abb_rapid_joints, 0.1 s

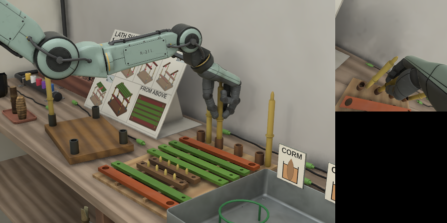R joints 11 42 56 1 -61 -2, 834 -131 124, 0 -1 -100, 99 -17 0, 6, tips 19 43 148, 31 68 150, 8 69 149, -13 49 73. Torso joints 756. Base. Camera -71 -1100 585, 56 76 -33, 80 -60 -1
MoveAbsJ [11.5,41.7,56.3,1.0,-60.8,-2.0], vmax, fine, tool0;
g_MoveTo 6.1;
Set_thumb [19.4,43.2,147.9];
Set_index [30.9,68.1,149.8];
Set_middle [7.6,68.9,149.4];
Set_ring [-13.4,48.7,72.9];
Set_torso [756.0];
Set_base [0.0,0.0,0.0];

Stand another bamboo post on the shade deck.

MoveAbsJ [11.5,41.9,59.6,0.9,-64.2,-1.9], vmax, fine, tool0;
g_MoveTo 0.0;
Set_thumb [20.5,58.6,142.9];
Set_index [29.3,60.4,147.3];
Set_middle [7.3,61.5,146.2];
Set_ring [-13.4,49.8,69.9];
